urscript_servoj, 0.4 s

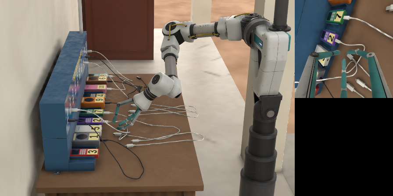R joints 81 34 -117 114 24 -78 -65, 642 -113 54, 66 -16 -74, -72 17 -68, 29, tips 0 -21 199, 18 10 200, -18 10 199. Torso joints 380. Base. Camera 664 1859 1052, -7 -91 -40, -100 8 0
servoj([1.4145, 0.5970, -2.0456, 1.9882, 0.4188, -1.3657, -1.1339])
rq_move(213)
set_thumb([0.000, -0.021, 0.199])
set_index([0.018, 0.010, 0.200])
set_middle([-0.018, 0.010, 0.199])
set_torso([0.380])
set_base([0.000, 0.000, 0.0000])

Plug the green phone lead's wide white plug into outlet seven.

servoj([1.3565, 0.5660, -2.0613, 1.9279, 0.3752, -1.3396, -1.1061])
set_base([0.000, 0.000, 0.0002])
